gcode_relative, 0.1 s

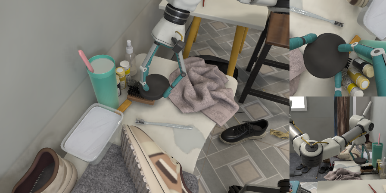R 640 -128 96, 19 34 -92, 98 -3 20, 61, tips 0 -51 199, 6 4 199, -45 27 200. Camera 474 302 599, 25 -59 -76, -93 -37 -2

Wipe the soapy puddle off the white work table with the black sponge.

G91 G1 X-10.2 Y20.5 Z-2.8 A-0.1 B0.1 C-0.9 S46.5
